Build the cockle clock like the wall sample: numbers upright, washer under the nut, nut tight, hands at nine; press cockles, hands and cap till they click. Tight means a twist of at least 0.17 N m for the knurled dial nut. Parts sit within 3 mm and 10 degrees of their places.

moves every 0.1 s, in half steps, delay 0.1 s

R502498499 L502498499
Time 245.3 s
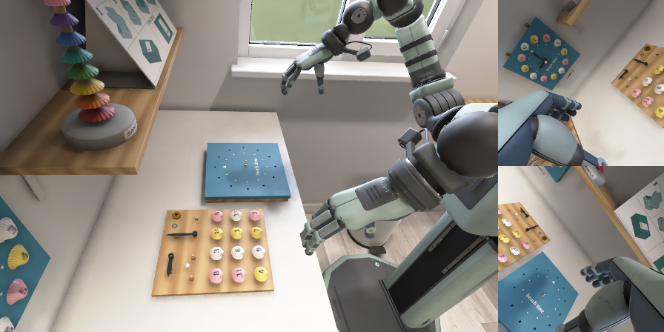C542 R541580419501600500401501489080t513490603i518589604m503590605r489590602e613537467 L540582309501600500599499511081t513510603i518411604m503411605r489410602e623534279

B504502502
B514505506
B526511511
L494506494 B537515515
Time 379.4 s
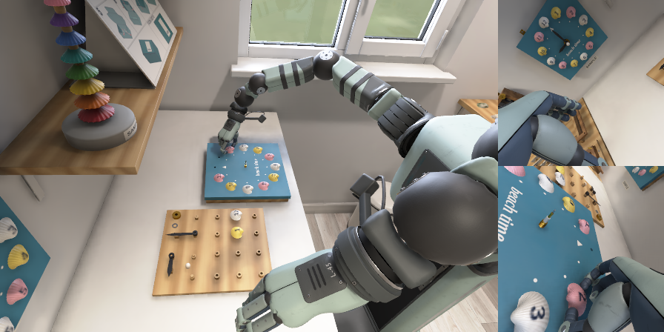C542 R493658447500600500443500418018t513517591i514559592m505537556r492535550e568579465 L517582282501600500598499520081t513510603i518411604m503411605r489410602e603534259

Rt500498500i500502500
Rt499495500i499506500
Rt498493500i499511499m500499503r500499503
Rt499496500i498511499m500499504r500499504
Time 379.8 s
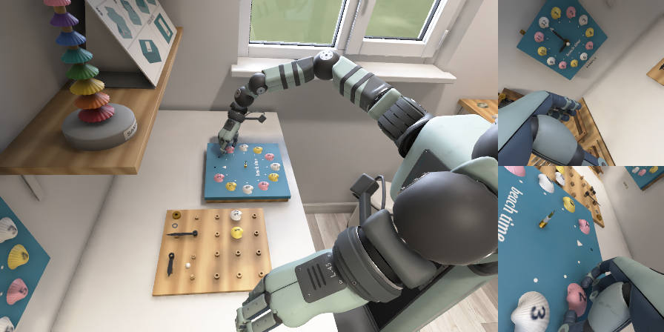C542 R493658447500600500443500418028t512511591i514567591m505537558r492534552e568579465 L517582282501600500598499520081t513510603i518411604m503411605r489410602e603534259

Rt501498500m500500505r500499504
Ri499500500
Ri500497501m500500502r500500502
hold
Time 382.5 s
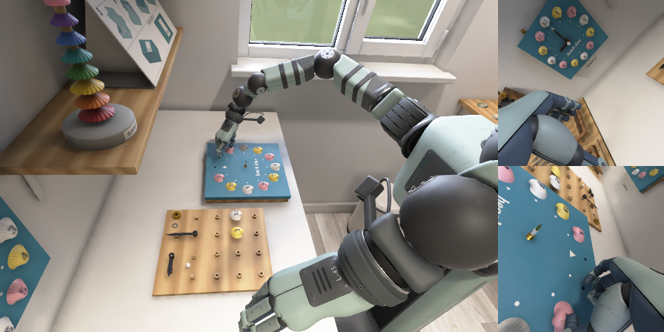C542 R491656442499600502443501418027t510513590i513568592m505537562r492534556e566577463 L518582281500600500598500520081t513510603i518411604m503411605r489410602e602534259

hold
R506528505t506496501
R500506500e501508502
R497482497t506496501e503502503
R501462496t505497501
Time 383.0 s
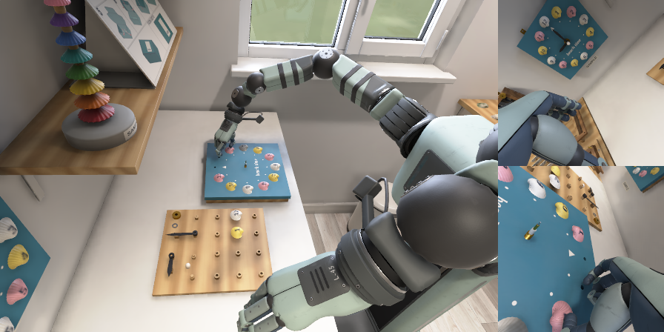C542 R490655442501600502443502418030t514510591i513568592m505537562r492534556e565577462 L517582281501600500598499520081t513510603i518411604m503411605r489410602e602534259

R508448479t500499500
R517450447499498503500t497502500
R519466419501496502500
R517484400500494500500
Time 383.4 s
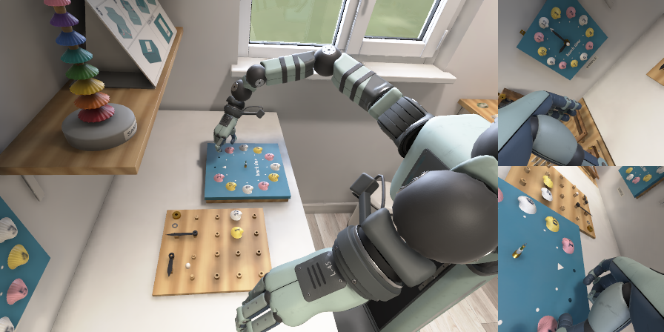C542 R491646435499600500444500417030t515509591i513568592m505537562r492534556e568574464 L518582282501600500598499520081t513510603i518411604m503411605r489410602e603534259

R517496392500494500500
R521500391500494500500
R522498390500494500500
R522498390500494500500
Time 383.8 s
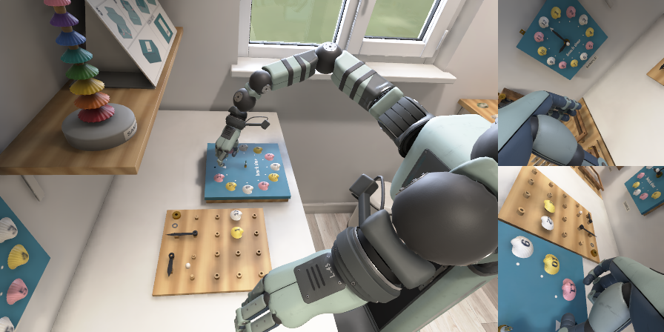C542 R495646413500600501448501415029t514510591i513568592m505537562r492534556e564571460 L517582282501600500598499520081t513510603i518411604m503411605r489410602e603534259

R520500389500494500500
R521500391500494500500e460494458
R521500391498494501500
R521500391498494501500
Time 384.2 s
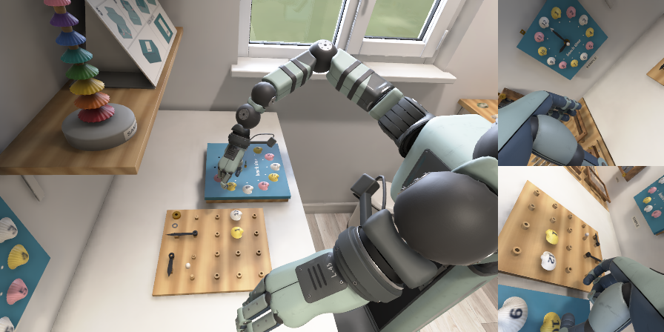C542 R498646389500600501451501413029t514510591i513568592m505537562r492534556e556569452 L517582282501600500598499520081t513510603i518411604m503411605r489410602e603534259

R521500391500494500500
R521506391500494500500
R518518411498492501500
R512536444498494501500
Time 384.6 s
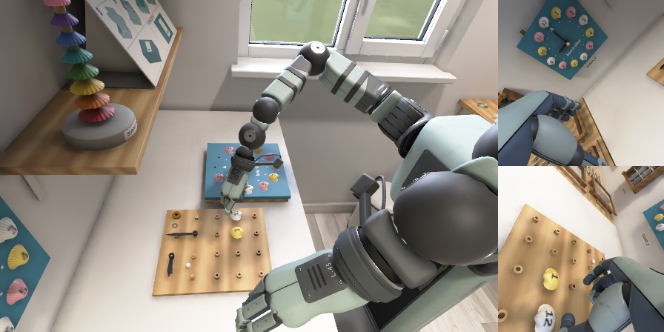C542 R502647366500600501455501411029t514510591i513568592m505537562r492534556e548567438 L517582282501600500598499520081t513510603i518411604m503411605r489410602e603534259

R506540473500494500500
R502530493500494500500
R502516499
R503506501500498500500
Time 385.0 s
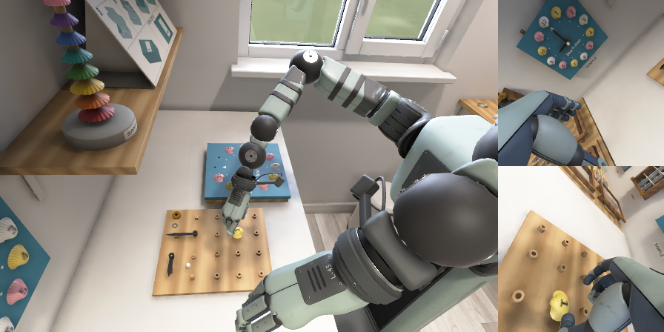C542 R503654361500600501459501409029t514510591i513568592m505537562r492534556e545570435 L517582282501600500598499520081t513510603i518411604m503411605r489410602e603534259

R503500501
hold
hold
hold
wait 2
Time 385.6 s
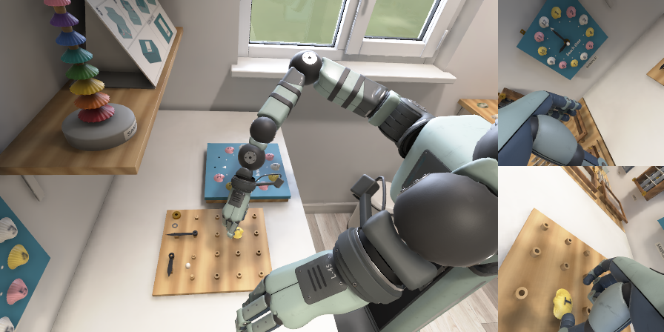C542 R503654361500600501460501408029t514510591i513568592m505537562r492534556e545570435 L517582282501600500598499520081t513510603i518411604m503411605r489410602e603534259

hold
R501500502
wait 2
R502498499
R502500499
R502510499498498501500
R500522500e494524500
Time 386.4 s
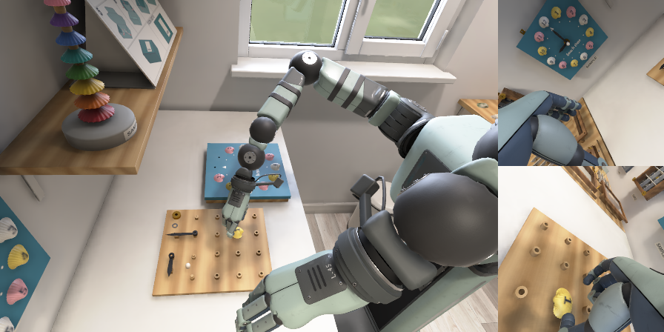C542 R503655361500600500460500408029t514510591i513568592m505537562r492534556e545571435 L517582282501600500598499520081t513510603i518411604m503411605r489410602e603534259

R501528502
R503528501
R503520501
R502512499
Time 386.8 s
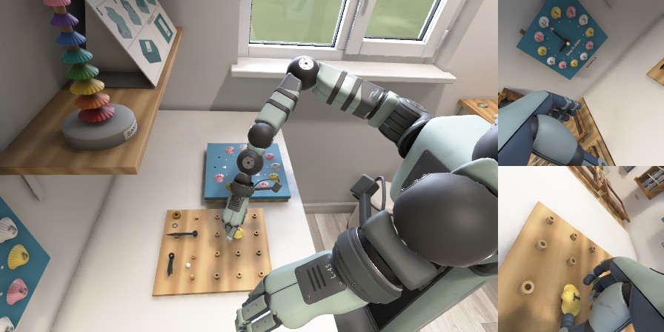C542 R503661361500600500461500408029t514510591i513568592m505537562r492534556e543575435 L517582282501600500598499520081t513510603i518411604m503411605r489410602e603534259

R502506499
hold
hold
hold
